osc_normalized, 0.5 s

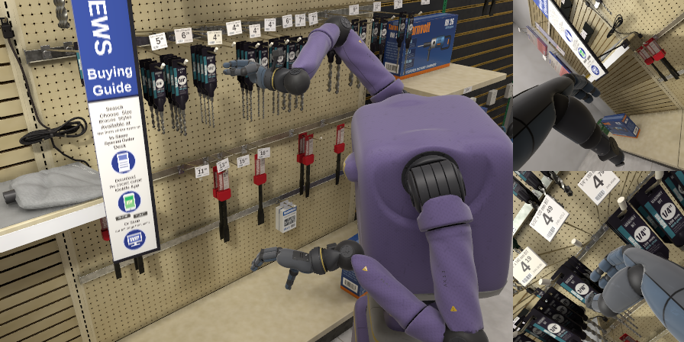R 585 -107 1298, 97 26 -1, 26 -97 1, 21, tips 17 22 105, 26 58 106, 7 58 106. L 426 248 874, 57 0 -82, -82 1 -57, 83, tips 17 11 104, 26 -92 107, 7 -92 107. Camera 336 1144 1613, 12 -89 -45, -99 -13 -2

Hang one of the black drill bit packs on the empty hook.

[0.002, 0.000, -0.004, 0.000, 0.000, 0.000, 0.50, 0.000, 0.000, 0.000, 0.000, 0.000, 0.000, 0.000, 0.000, 0.000, 0.025, 0.001, -0.328, -0.002, 0.055, 0.001, -1.00, 0.000, 0.000, 0.000, 0.000, 0.000, 0.000, 0.000, 0.000, 0.000]
